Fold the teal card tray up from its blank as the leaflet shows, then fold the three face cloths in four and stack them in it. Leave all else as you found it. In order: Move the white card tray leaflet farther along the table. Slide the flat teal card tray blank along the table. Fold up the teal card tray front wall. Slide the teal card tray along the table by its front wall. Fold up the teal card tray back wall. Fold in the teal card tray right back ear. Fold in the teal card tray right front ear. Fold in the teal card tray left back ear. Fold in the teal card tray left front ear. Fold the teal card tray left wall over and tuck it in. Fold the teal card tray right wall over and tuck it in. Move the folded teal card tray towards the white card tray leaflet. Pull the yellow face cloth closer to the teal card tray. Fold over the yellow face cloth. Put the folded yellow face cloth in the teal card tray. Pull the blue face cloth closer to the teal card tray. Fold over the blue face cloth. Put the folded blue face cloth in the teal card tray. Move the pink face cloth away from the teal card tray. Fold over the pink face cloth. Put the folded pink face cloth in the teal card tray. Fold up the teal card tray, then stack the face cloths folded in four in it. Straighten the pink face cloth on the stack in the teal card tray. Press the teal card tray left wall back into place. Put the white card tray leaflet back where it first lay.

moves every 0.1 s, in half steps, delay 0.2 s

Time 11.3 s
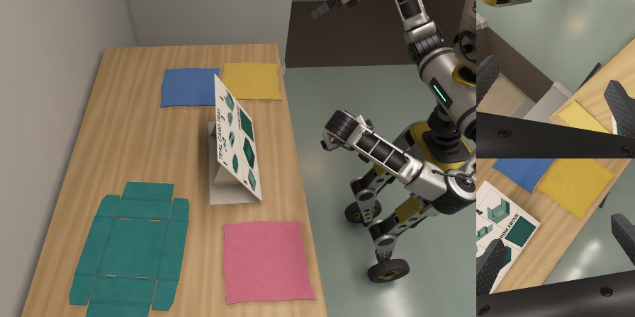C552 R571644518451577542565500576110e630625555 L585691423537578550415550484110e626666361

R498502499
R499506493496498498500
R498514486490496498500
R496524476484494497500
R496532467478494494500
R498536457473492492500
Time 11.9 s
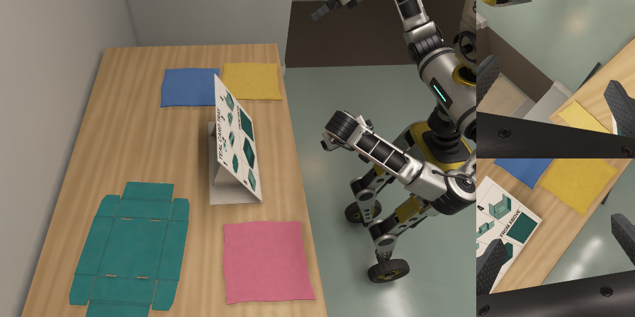C552 R570646516451579537564503577110e629627556 L585691423536578550415550484110e626666361

R503542446466492488500e490516511
R508544437458492487500e490518513
R512544428452494484500e486524516
R520540421446496479500e485528517
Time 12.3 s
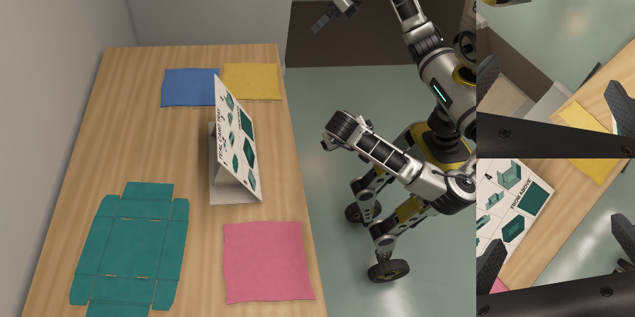C552 R570654505456589514560517578110e626630558 L585691423536578550415550484110e626666361

R529532414441498475500e484532519
R536520409435502469500e485536522
R543506405430506465500e487540523
R545488409427510459500e489542524
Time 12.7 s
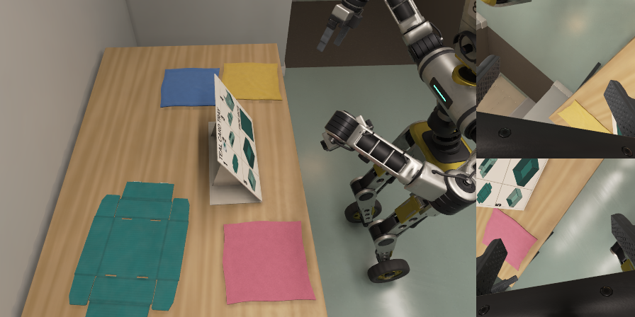C552 R576662487473593475563537568110e623637561 L585691423536578550415550484110e626666361

R546468416425514449500
R542446425422520441500
R533426440421524434500
R517410459420526425500
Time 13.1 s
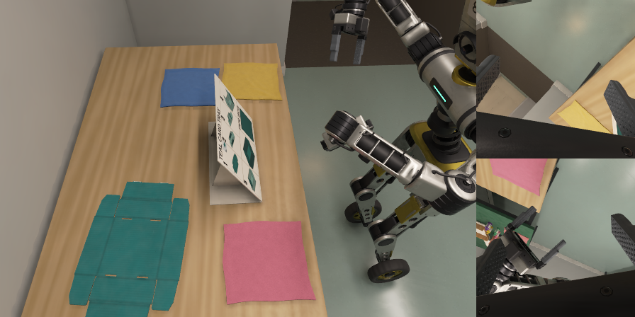C552 R586658468498571429583541538110e620646566 L585691423536578550415550484110e626666361

R497400479421528419500
R474398503424530413500
R454412523429528416500e512542526
R434434537437528424500e516532523
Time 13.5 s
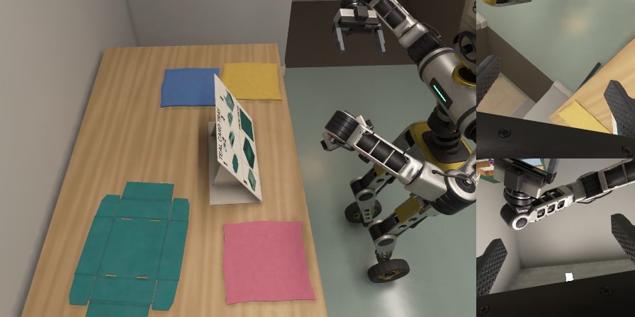C552 R588638460506517402600496505110e620657572 L585691423536578550415550484110e626666361

R417458549444532427500e517530521
R405484561449536425500e517530519
R396512570455538421500e519530520
R396542575461538419500e520526518
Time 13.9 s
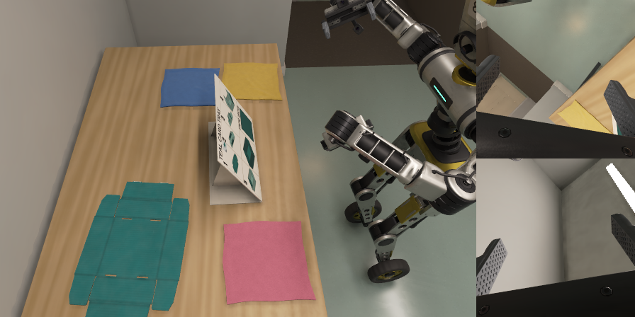C552 R572625469479475405580440498110e624664577 L585691423536578550415550484110e626666361

R403572578464538417500e521524517
R417604578470538413500e525524518
R437626577477536412500e525522516
R460646570483532410500e524518514
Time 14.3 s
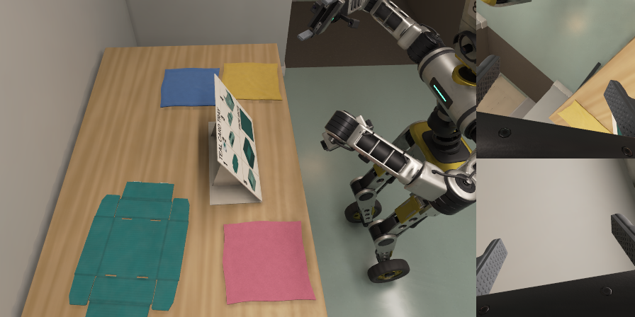C552 R550638485437479425527404505110e629669581 L585691423536578550415550484110e626666361

R489658561487528410500e524520514
R509644562490528418500
R520612571494532429500
R530586578497534437500
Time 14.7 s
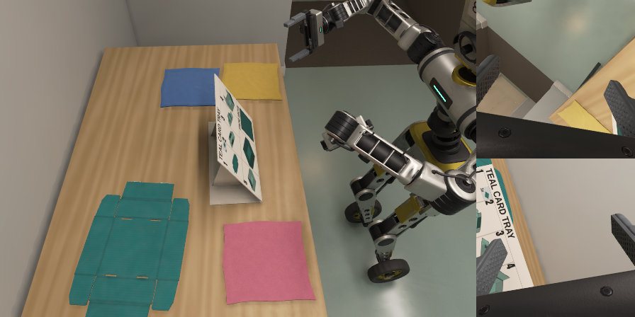C552 R543670500421522443463409517110e635674585 L585691423536578550415550484110e626666361

R542574575500534440500
R552570569502530444500
R559564563501528445500
R564556557502526450500
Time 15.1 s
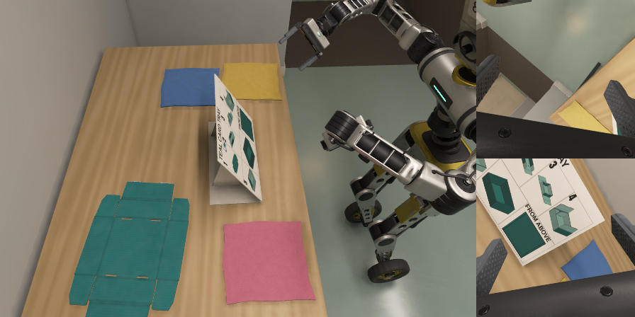C552 R551689517428558462431436533110e641675587 L585691423536578550415550484110e626666361

R570548548502522453500
R571540542503520455500
R569532537504516460500
R566526533505514462500
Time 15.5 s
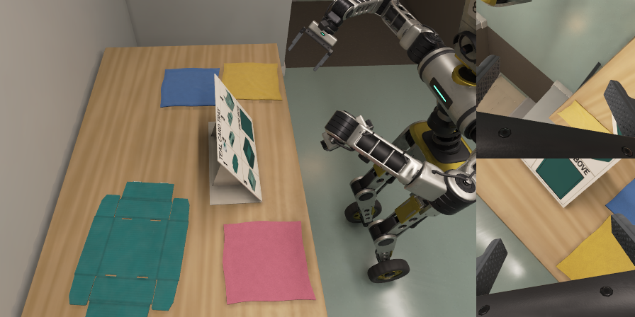C552 R566702529450583475419464546110e646677589 L585691423536578550415550484110e626666361

R563520530505512467500
R557516525503510470500
R550512521504510473500
R542508518504508478500
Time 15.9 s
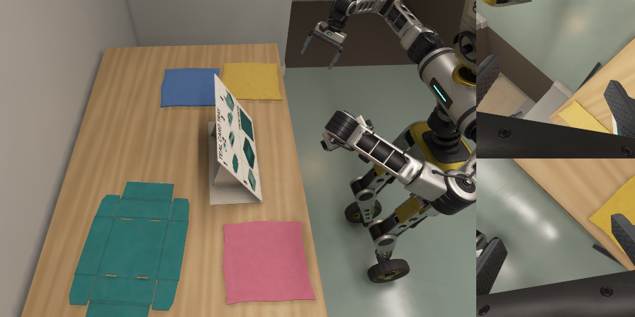C552 R580707536472594482417485554110e650678590 L585691423536578550415550484110e626666361

R535506514502504481500
R528504511502502486500
R521502508502502490500
R512500503
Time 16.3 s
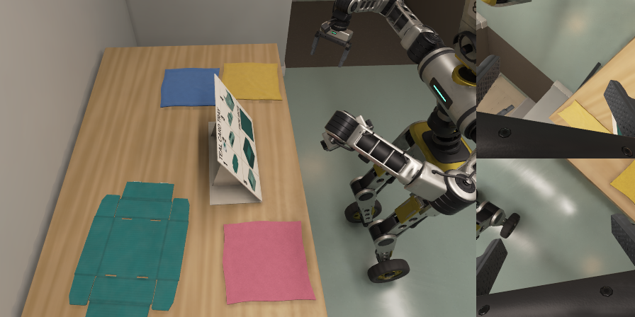C552 R589709540487598485418498558110e652678590 L585691423536578550415550484110e626666361

R504500502501502498500
hold
hold
B501500498
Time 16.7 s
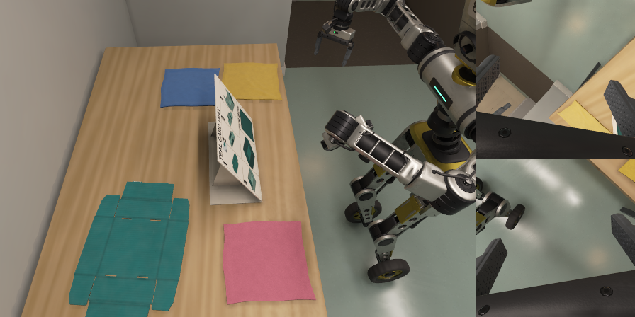C552 R592709541490598486419500559110e652678590 L585691423536578550415550484110e626666361

B505500490
B511500477
L496500503 B518499463
R499502502 B523499451
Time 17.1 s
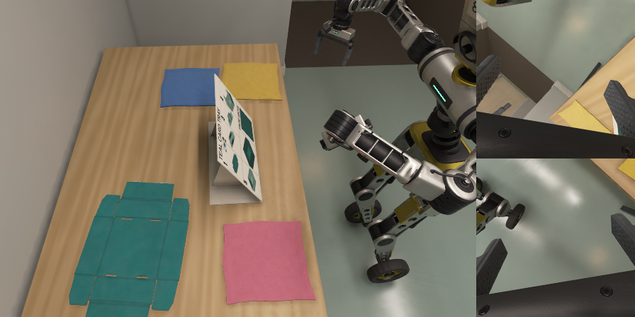C552 R592709543489599486420500560110e654678591 L583691424537578550414550486110e620666362

B528499442
R501500503 B531498435
L499502502 B534498430
B535498427
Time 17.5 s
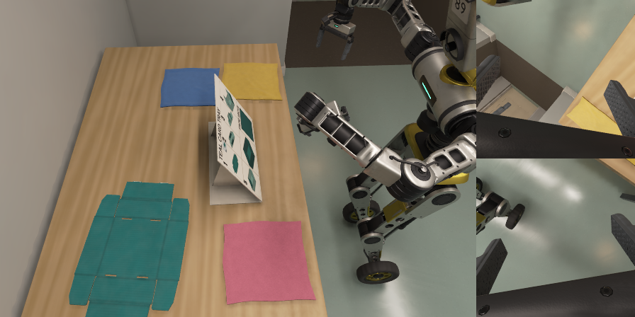C552 R595709556487598488431500572110e665678593 L567691441545578543413550499110e591666375

R500500500 B534498427
B532497431
B530498437
B527499445
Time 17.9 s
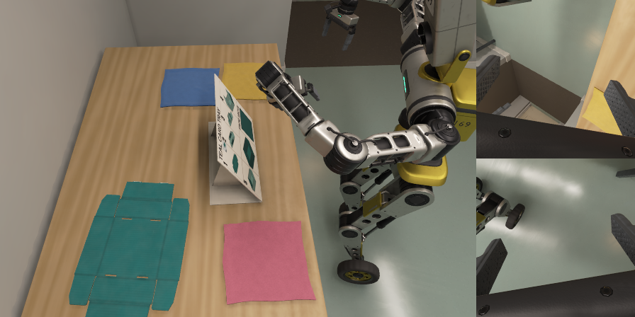C552 R603709573485599491449500586110e679678594 L549691467553578532415550519110e559666397

B522499454
L501498498 B516499466
R500500500 B509500480
L502498496 B504500494
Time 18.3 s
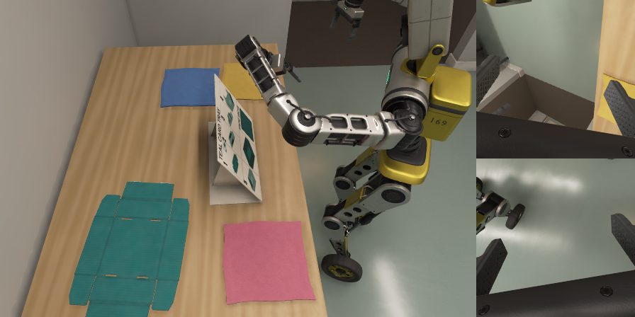C552 R610709585484599494463500593110e688678593 L540692489558578523420550532110e540666416

R499498497 B505500508
L499500497 B511500523
R496502500 B520501537
B527501549
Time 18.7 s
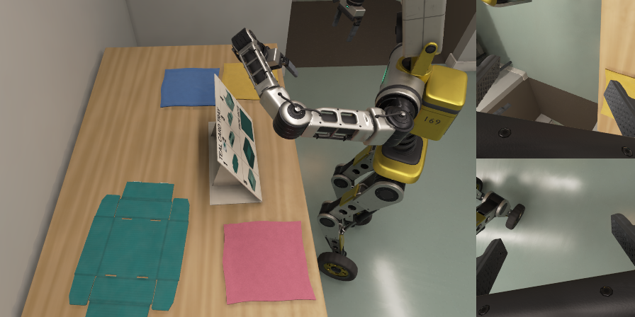C552 R608709586484598494464500593110e683678595 L539691490558579523420550532110e539666415

R496500498 L496502498 B533502559
R498500499500498500500 L499500497 B536502566
L499500497500498500500 B538502570
B538502571
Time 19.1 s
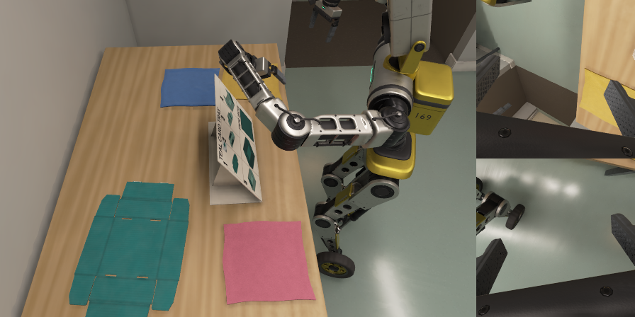C552 R578709582485598491449500586110e647678604 L524691476553579532415550519110e537666401

B536503568
B533502562
B528502553
B522501541
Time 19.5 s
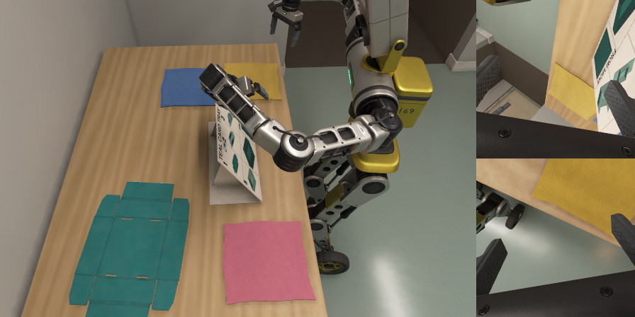C552 R539709570488599488431500573110e603678606 L510691455545579543413550500110e539666384

B515500528
R504498502 B507500513
R505500503500502500500 L502500505500502500500
R504498502
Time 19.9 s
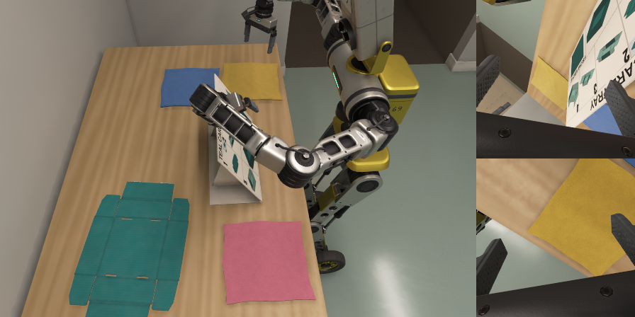C552 R520709560489599487423500564110e584678604 L504691442540578548414550490110e540666377

hold
L498500499
hold
hold
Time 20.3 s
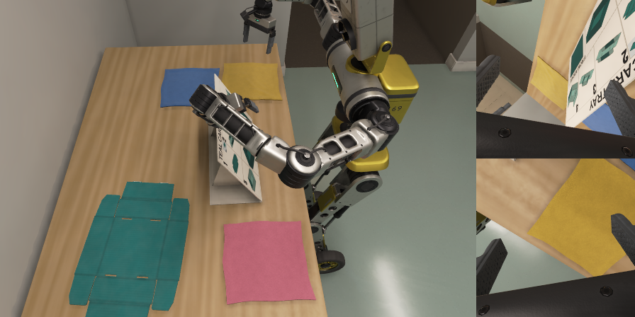C552 R521709561489599487424500565110e584678604 L504691443540578547414550491110e540666378

L492502507500500500460
L482506514500500500460
L473510520500500500463
L465512528500502500500
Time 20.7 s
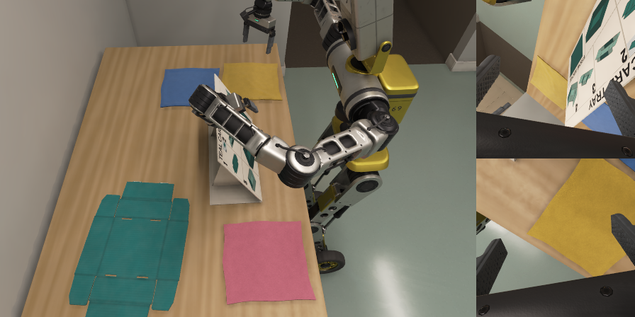C552 R521709560489599487424500565110e584678604 L503692444540578547414550491087e538666380

L460516534
L458520538
L462526539
L466530539499502502500
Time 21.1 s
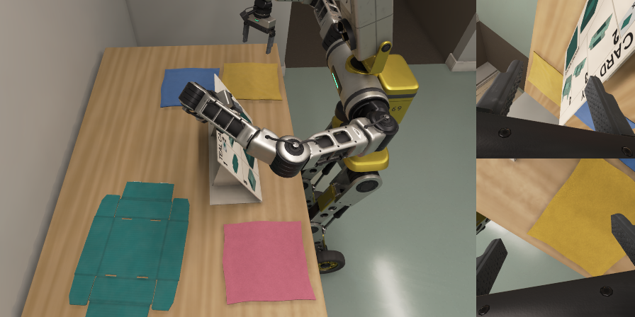C552 R520709561489599487424500565110e584678604 L495695450541578547414550492065e532667391

L470534541
L474538541
L483542541500502500500
L490544540
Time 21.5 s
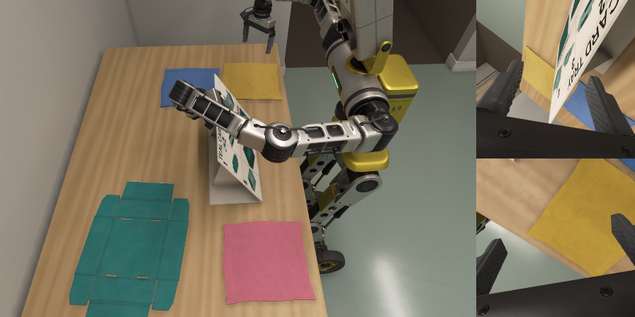C552 R520709561489599487424500565110e584678604 L487702459541578546414550493065e528670404

L499548535
L508550530
L515546525
L516538518e501514489
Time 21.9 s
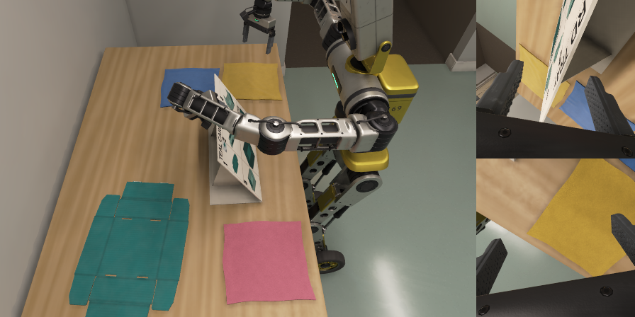C552 R520709561489599487424500565110e584678604 L486712468542578546414550493065e527676410

L513526510e501504489
L508516506e502506490
L504508502
L502502501
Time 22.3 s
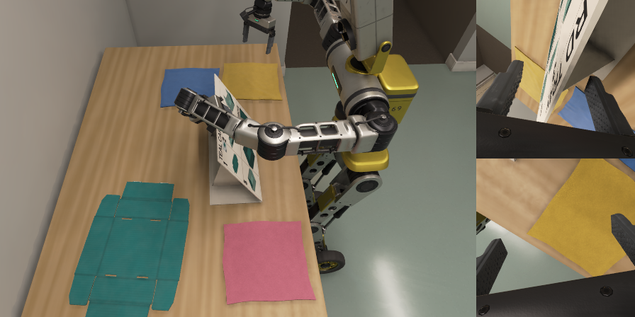C552 R520709561489599487424500565110e584678604 L489719471542579546414550493065e527678407

hold
hold
L500500500500500500460
L500500500500500500460
L500500500500500500460
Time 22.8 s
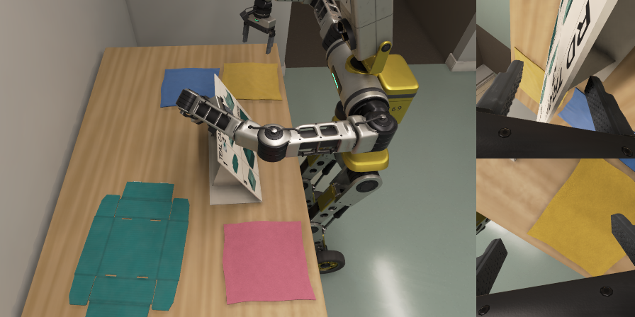C552 R520709561489599487424500565110e584678604 L489720471542578546414550493065e527678407

L500500500500500500475
hold
hold
hold
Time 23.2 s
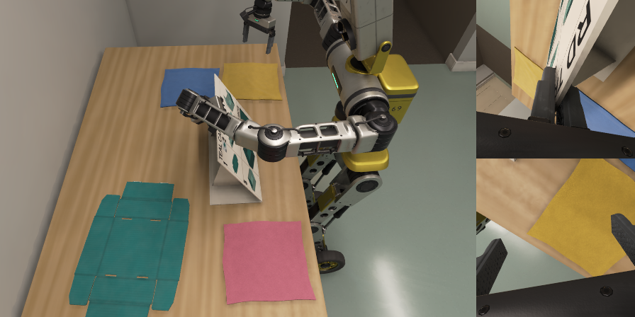C552 R520709560489599487424500565110e584678604 L489720471542578546414550493002e527678407

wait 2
L500498500
L500494500
L500488500
L500486500
L500486500
L500484500
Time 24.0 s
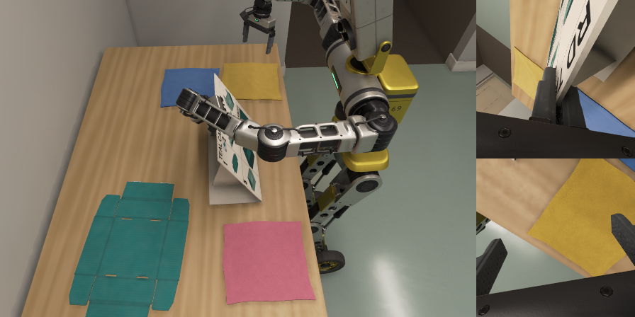C552 R520709561489599487424500565110e584678604 L489719471541579546413550493003e527678407

L500484500
L500486500
L500488500
L500490500
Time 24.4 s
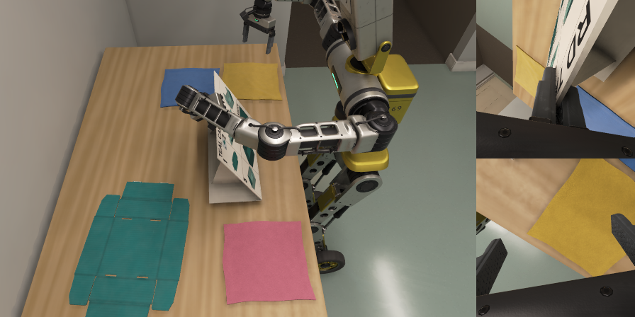C552 R520709561489599487424500565110e584678604 L489716471541579546413550493003e527676407

L502490501
hold
hold
hold
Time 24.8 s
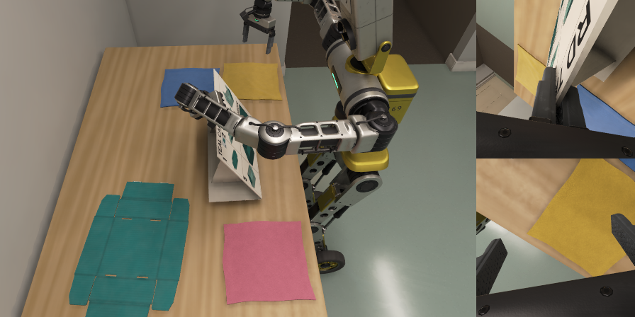C552 R520709561489599487424500565110e584678604 L489714472541579546413550493003e527675407

L501496483499502497500
L505492467499506497500
L508488451501510498500
L511486439501512498500
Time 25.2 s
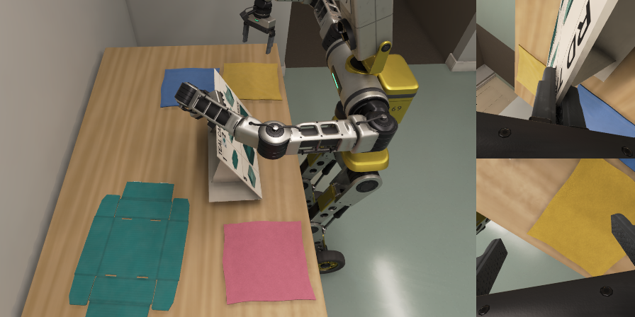C552 R520709561489599487424500565110e584678604 L489713469543579545414550494003e527675406

L513486426501514498500
L514488418501516498500e515488454
L516492415500520500500
L519496414500522500500
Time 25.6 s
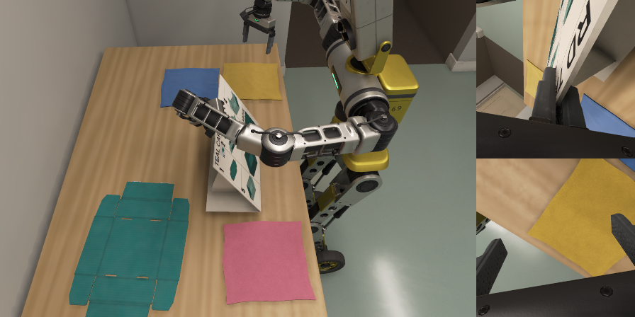C552 R520709561489599487424500565110e584678604 L492711455547578541414551503003e530674396

L520498415499524497500
L520498415499524497500e516490466
L520498416500522500500e517478464
L520496415500522500500e521464466
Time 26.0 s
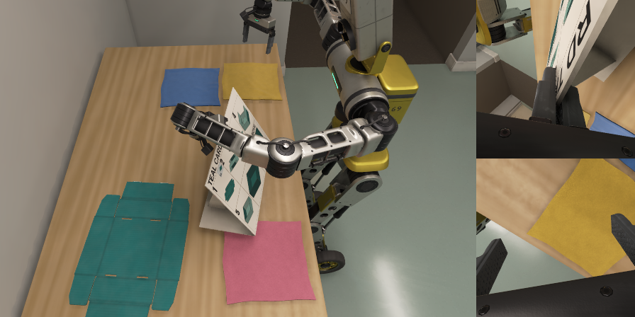C552 R520709560489599487424500565110e584678604 L496710436554578532416551519003e533673388

L520496415499524497500e524458474
L520496415499524497500e523454480
L520498415500522500500e522452482
L519498414500522500500e523456484
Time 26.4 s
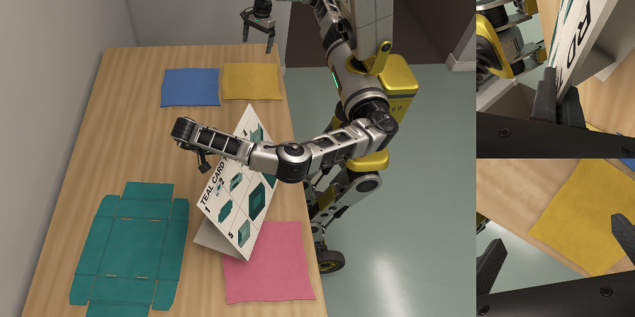C552 R520709560489599487424500565110e584678604 L501710416559578522421551534003e538664381

L518498415498524499500e520464490
L518498415498526499500e520470490
L519498414498526499500e519476487
L519496414498526499500e518482486
